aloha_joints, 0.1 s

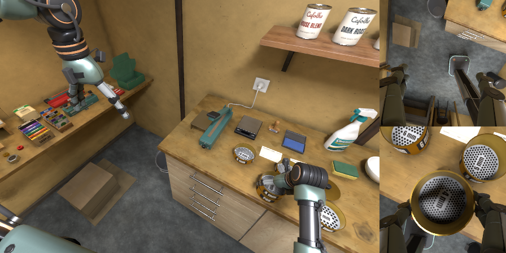R joints 10 1 98 5 -89 78, 546 -224 67, 33 7 -94, 22 -98 0, 103, tips 0 -62 146, 12 58 147, -12 58 147. L joints -3 145 116 -39 66 -74, 409 360 448, 0 0 -100, 0 -100 0, 126, tips 0 75 145, 12 -74 147, -12 -74 147. Torso joints 878. Base. Camera 131 24 742, 68 20 -71, 28 -96 0
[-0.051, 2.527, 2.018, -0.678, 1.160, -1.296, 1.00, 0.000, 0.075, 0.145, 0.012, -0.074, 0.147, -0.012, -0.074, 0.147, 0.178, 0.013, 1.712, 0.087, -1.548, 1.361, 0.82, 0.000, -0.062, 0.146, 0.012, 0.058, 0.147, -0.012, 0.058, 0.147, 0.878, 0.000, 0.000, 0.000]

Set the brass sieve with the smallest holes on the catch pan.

[-0.050, 2.526, 2.018, -0.679, 1.161, -1.296, 1.00, 0.000, 0.075, 0.145, 0.012, -0.074, 0.147, -0.012, -0.074, 0.147, 0.174, 0.012, 1.701, 0.086, -1.531, 1.360, 0.70, 0.000, -0.051, 0.148, 0.012, 0.050, 0.148, -0.012, 0.049, 0.148, 0.878, 0.000, 0.000, 0.000]
